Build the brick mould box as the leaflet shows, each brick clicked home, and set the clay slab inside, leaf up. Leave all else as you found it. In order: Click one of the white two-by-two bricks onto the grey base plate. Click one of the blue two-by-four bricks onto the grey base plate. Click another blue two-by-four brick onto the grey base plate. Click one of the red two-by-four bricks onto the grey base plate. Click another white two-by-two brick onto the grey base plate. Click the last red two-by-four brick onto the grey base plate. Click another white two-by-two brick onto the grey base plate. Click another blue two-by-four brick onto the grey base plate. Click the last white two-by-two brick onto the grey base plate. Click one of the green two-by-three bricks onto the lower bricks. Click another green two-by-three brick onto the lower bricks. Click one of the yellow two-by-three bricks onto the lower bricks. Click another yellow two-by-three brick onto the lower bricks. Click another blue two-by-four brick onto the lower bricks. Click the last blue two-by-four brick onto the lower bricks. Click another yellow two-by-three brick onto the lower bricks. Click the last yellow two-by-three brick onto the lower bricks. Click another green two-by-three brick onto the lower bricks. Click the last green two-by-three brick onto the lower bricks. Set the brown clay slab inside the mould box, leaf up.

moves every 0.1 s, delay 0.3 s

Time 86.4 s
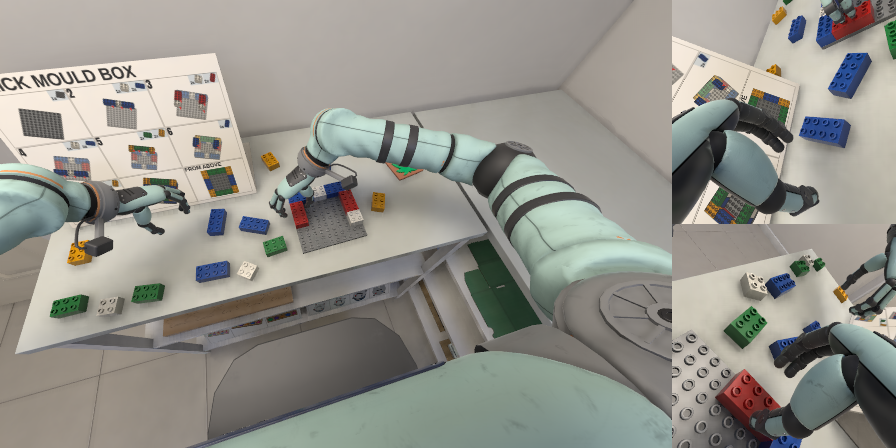C561 R480623327500600500407500463044t512510604i520567605m505568605e570579318 L419615313500600500450500413047t513490604i520431605m506431606e369570231 E485553

R481498471500482500500
R481499471500482500500m500501501
R482499471500481501500
R482499470500481501500
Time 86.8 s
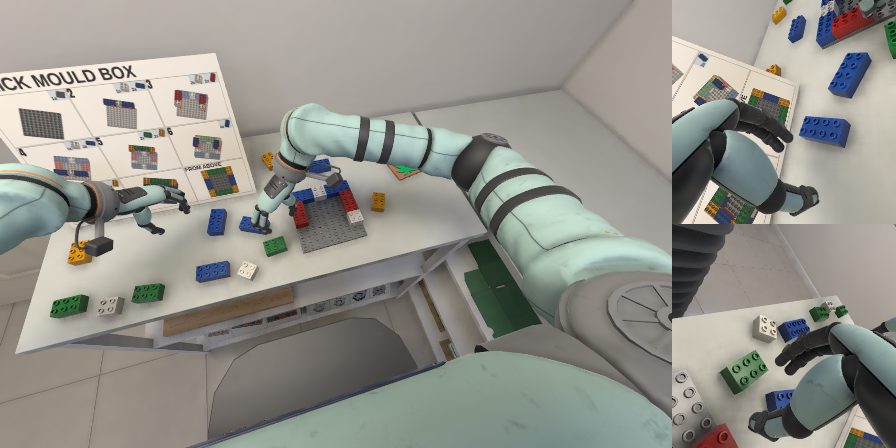C561 R472619314501600500424501435049t512509604i520570605m506570605e561577321 L419616313500600500450500413047t513490604i520431605m506431606e369570231 E485553

R482498471500482500500
R483500472500482500500
R484502474500483501500
R490508482500487500500
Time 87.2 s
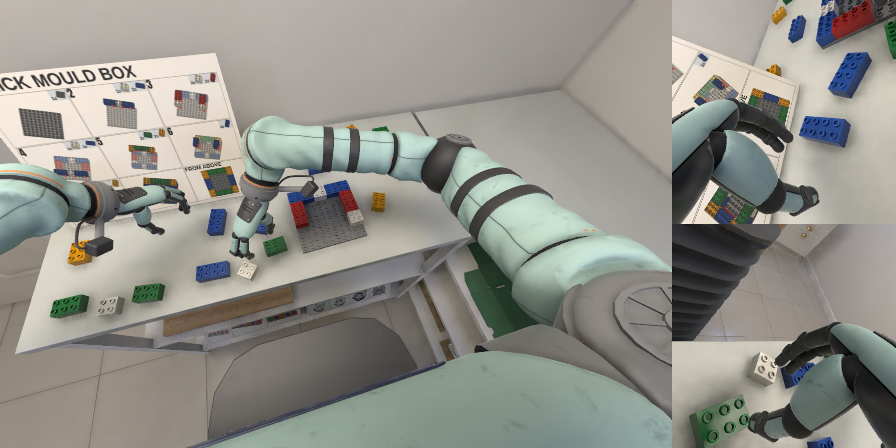C561 R463619302500600500445500416050t512508604i520570605m506571605e547578320 L419616313500600500450500413047t513490604i520431605m506431606e369570231 E485553

R496512491500492500500
R499507496500496501500
hold
hold
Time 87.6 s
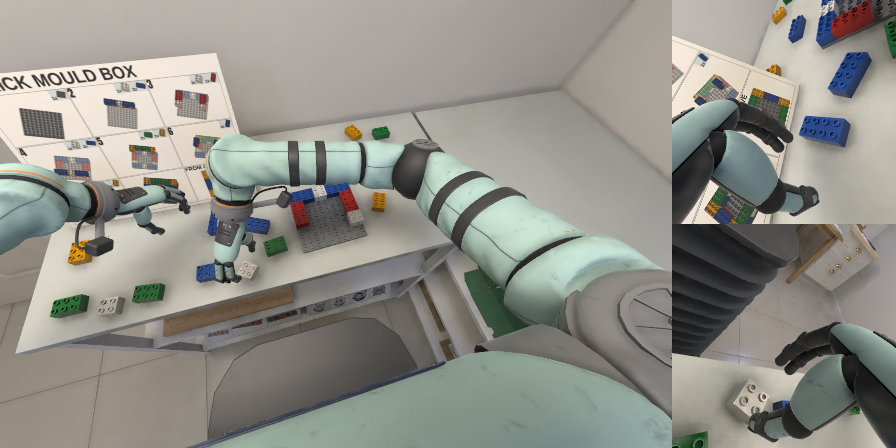C561 R457622293500600500466500406050t512508604i520570605m506571606e535579318 L419616313500600500450500413047t513490604i520431605m506431606e369570231 E485553

hold
R500508502500501500500t500503500i500497500m500497500
R498516504500502500500t500504500i500498500m500498499
R499517503t501511499i500495500m500495499
R501515500t500504500m500496500
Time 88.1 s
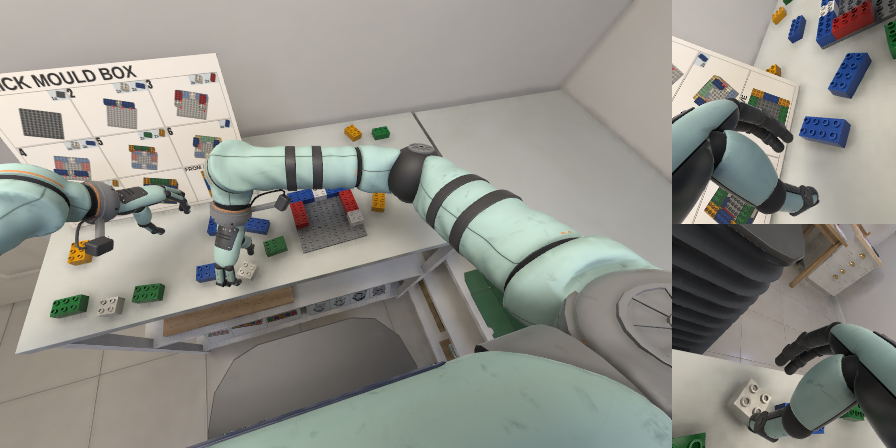C561 R457623292500600500468500405050t512508604i520570605m506571606e534580316 L419616313500600500450500413047t513490604i520431605m506431606e369570231 E485553

R501510499500500500500t500504500i500495500m500496500
R501505499t500502500i500495500m500496500
Rt500503500i500495500m500495500
Rt500503500i500495500
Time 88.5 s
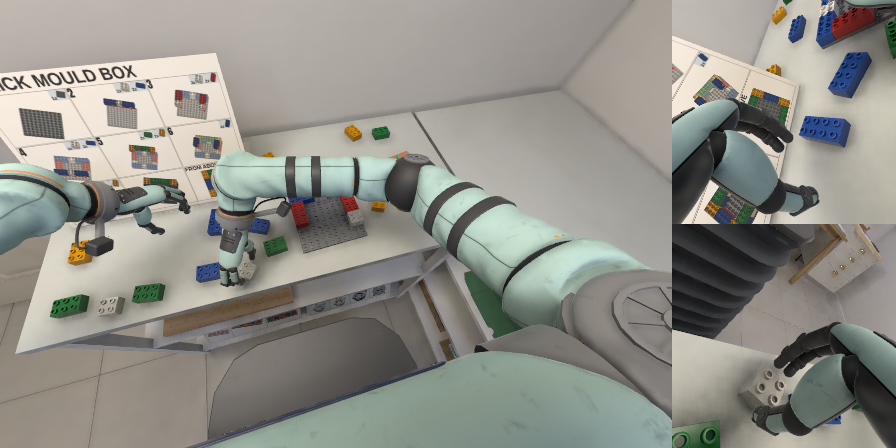C561 R456631293500600500466500406038t513516604i520566605m506567605e533584314 L419616313500600500450500413047t513490604i520431605m506431606e369570231 E485553

R501499500t500503500i500495500m500496500
Ri500495500m500495500
Rt500498500i500501500
R502497499t500501500i500499500m500499500
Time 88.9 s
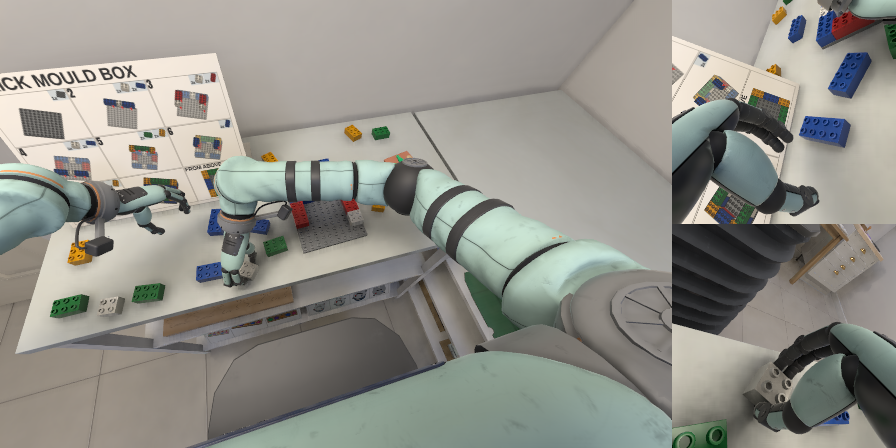C561 R456633293500600500466500406032t513517604i520561605m506562605e533585314 L419616313500600500450500413047t513490604i520431605m506431606e369570231 E485553

R502488499500501500500t501514497i499494498m500496498
R503479500500504500500t502526492i499487496m499491496
R508476504500510500500t503531489i498485495m499487495
R515477510500516500500
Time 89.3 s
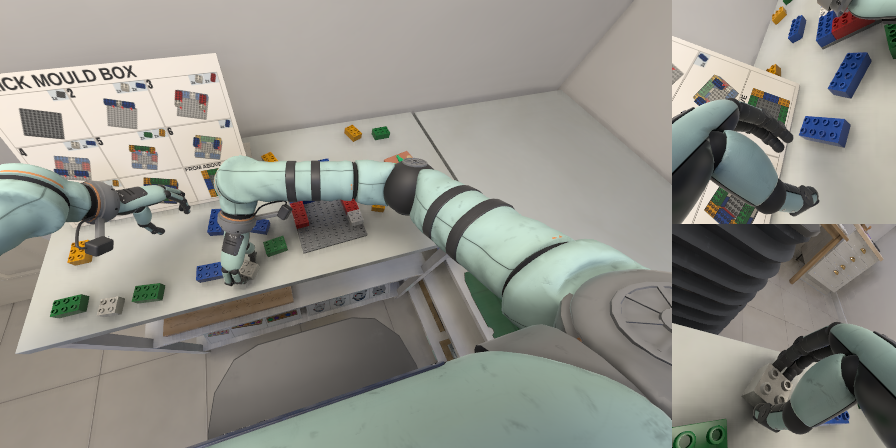C561 R456633293500600500466500406030t513516604i520559605m506559605e533585314 L419616313500600500450500413047t513490604i520431605m506431606e369570231 E485553

R520484514500519501500i498484495m500486495
R524491516500519500500
R526496518500519500500
R525498518500519500500
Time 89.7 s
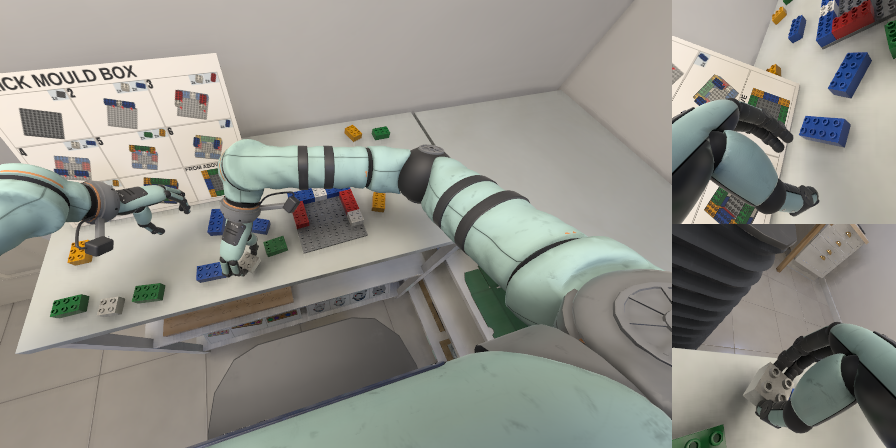C561 R458624295500600500456500410026t513520604i520558605m505558605e540581318 L419616313500600500450500413047t513490604i520431605m506431606e369570231 E485553

R525499518499519500500
R526499518499519500500
R526499518500519500500
R525500517500519500500
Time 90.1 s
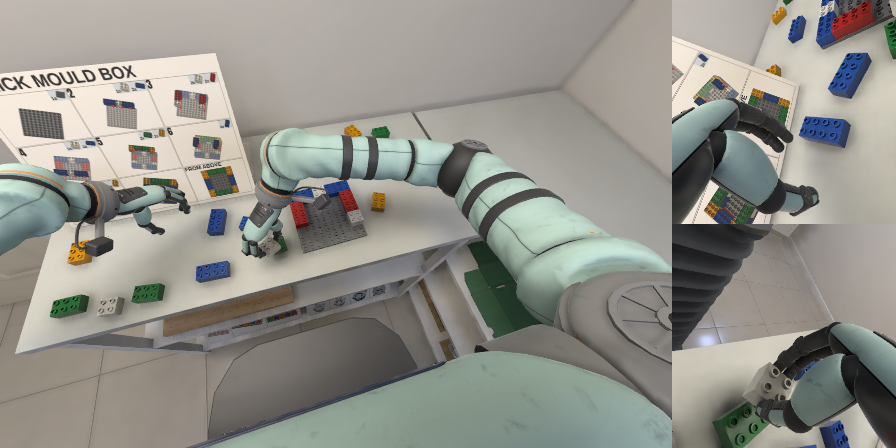C561 R468621303500600501431500427026t513520604i520558605m506558605e557580320 L419616313500600500450500413047t513490604i520431605m506431606e369570231 E485553

R522505515500518500500
R518511513500516500500
R511515507500510500500
R504517501
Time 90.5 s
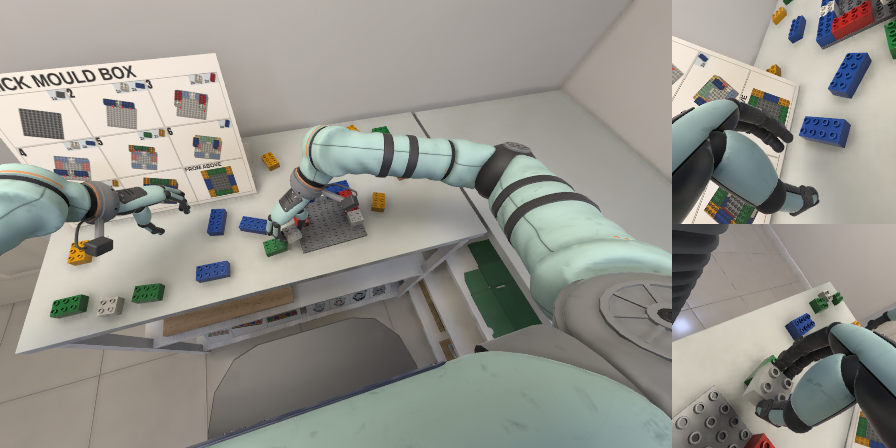C561 R480621312500600500411500454026t513520604i520558605m506558605e572579318 L419616313500600500450500413047t513490604i520431605m506431606e369570231 E485553

R501511499
hold
hold
hold
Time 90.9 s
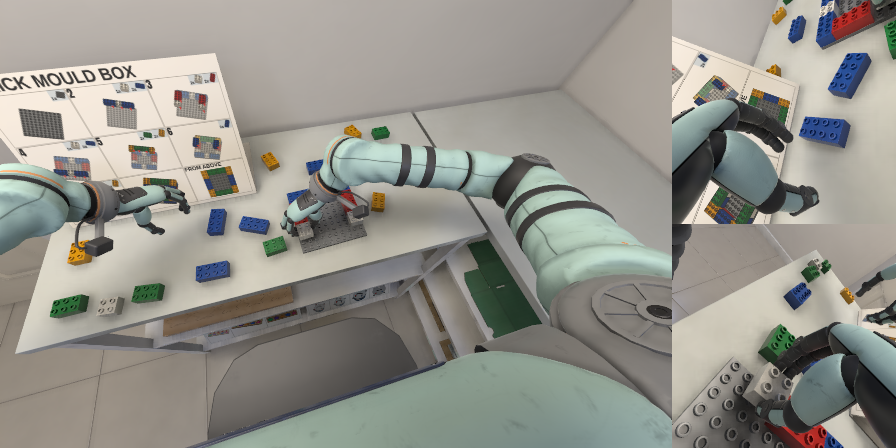C561 R485627316499600500405499469026t513520604i520558605m506558605e579582315 L419616313500600500450500413047t513490604i520431605m506431606e369570231 E485553

R498499503498502499500
R496499506496503499500
R498500505497502499500
hold
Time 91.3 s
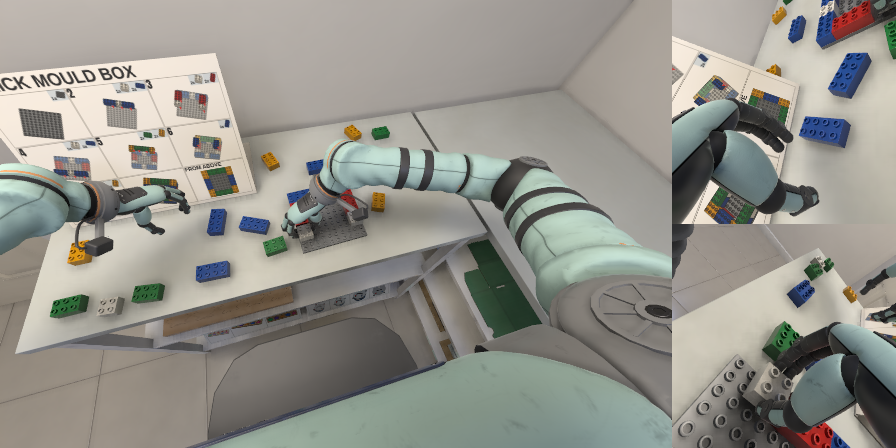C561 R485629316500600500405500468026t513520604i520558605m506558605e579583314 L419616313500600500450500413047t513490604i520431605m506431606e369570231 E485553

R501500499
hold
R500500499
R500500499
